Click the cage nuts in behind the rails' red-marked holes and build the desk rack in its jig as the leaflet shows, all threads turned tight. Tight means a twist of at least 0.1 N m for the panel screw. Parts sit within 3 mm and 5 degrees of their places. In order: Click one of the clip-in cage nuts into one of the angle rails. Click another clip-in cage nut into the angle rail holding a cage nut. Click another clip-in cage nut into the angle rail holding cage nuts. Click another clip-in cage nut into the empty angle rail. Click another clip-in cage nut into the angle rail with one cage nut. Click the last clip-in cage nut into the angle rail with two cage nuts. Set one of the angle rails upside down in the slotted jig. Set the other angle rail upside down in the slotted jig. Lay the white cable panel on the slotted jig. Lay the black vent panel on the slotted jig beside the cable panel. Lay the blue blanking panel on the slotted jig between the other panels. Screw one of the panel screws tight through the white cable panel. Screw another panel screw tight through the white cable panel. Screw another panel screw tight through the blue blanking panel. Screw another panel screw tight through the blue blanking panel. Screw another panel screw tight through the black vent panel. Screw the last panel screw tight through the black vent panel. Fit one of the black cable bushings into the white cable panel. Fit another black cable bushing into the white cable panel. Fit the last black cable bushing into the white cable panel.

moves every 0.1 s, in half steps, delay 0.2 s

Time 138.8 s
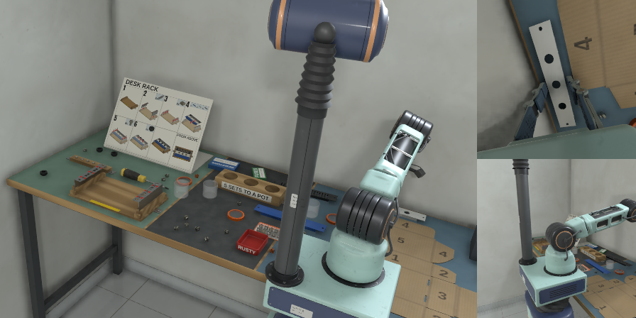C527 R661733645509599507459510409049e631628564

R500500500500500500460
R500500500500500500490
R500500500500500500490
R500500500500500500490
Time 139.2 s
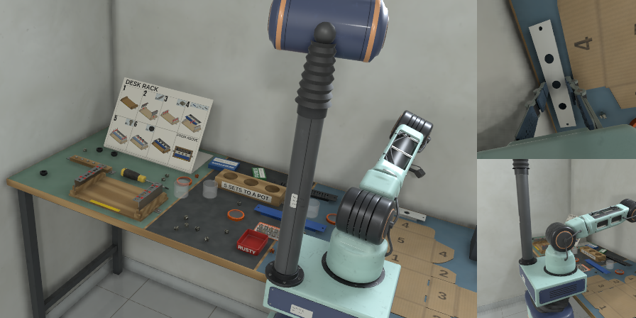C527 R661734645509599507459510409043e631628564

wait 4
R500464500
R499428497
R493398486
R484398472
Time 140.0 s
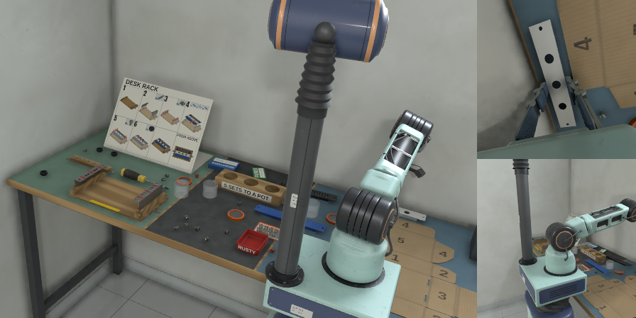C527 R661732645509599506459509409043e631626563

R477424458
R472462447
R471488445
R472496443499498502500
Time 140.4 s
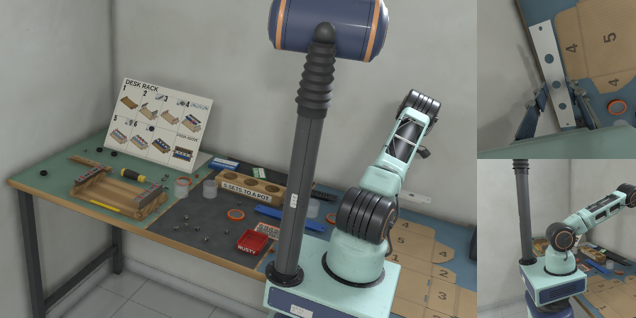C527 R658712639509599507459510409043e629609556

R461500427
R453500415
R459498427
R471498445
